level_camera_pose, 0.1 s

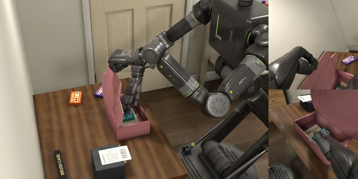R 39 966 1280, 40 91 -12, -69 21 -69, 31, tips 55 104 74, 27 143 97, 5 156 99, -16 148 94, -40 123 85. L -75 719 1195, -34 90 27, 85 41 -31, 0, tips 15 -40 124, 24 -49 125, 6 -48 124, -10 -41 60, -21 -41 55. Base. Camera 1772, 0 57 82, 100 0 0
R510742570540591488431521431031t500500500i500500500m500500500r500500500l500500500 L481680549466590527585541469000t500500500i500500500m500500500r500500500l500500500 B500500500

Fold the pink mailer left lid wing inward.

R510743570543590490432525431029i500501500m497497504r496495505 L484685549463590524584544467001t500496499i499503499m500502500
